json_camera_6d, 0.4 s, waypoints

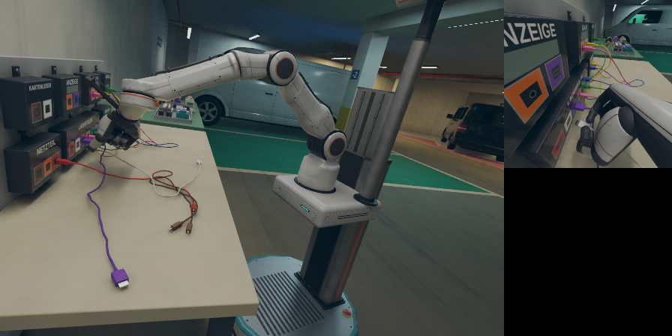R -503 -60 849, -68 72 15, -15 -33 93, 2, tips 28 49 155, 26 81 157, 9 64 89, -15 61 79, -31 60 72. Base. Camera 1210, 18 -93 -31
{"arm": {"position": [-0.503, -0.060, 0.849], "rotation": [-0.723, -0.609, -0.326, -0.147, -0.326, 0.934], "gripper": 0.002, "thumb": [0.028, 0.049, 0.155], "index": [0.026, 0.081, 0.157], "middle": [0.009, 0.064, 0.089], "ring": [-0.015, 0.061, 0.079], "little": [-0.031, 0.060, 0.072]}, "base": [0.000, 0.000, 0.000]}

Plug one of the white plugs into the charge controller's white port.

{"arm": {"position": [-0.466, -0.064, 0.863], "rotation": [-0.719, -0.587, -0.373, -0.193, -0.347, 0.918], "gripper": 0.001, "thumb": [0.028, 0.060, 0.150], "index": [0.028, 0.072, 0.152], "middle": [0.009, 0.064, 0.089], "ring": [-0.015, 0.062, 0.078], "little": [-0.031, 0.060, 0.072]}, "base": [0.000, 0.000, 0.000]}
